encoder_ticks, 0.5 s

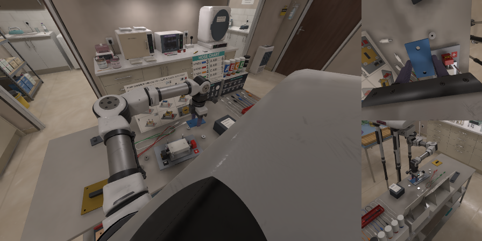R joints 11 102 93 94 79 87 6, 531 -457 122, 1 0 -100, -94 34 -1, 51. Torso joints 656. Base. Camera 230 -56 601, 53 -49 -69, -68 -73 0
2170,3207,3102,3113,2945,3038,2121,51,656,0,0,2048

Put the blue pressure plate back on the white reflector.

1958,3218,3057,3370,2935,3028,2072,47,656,0,0,2048
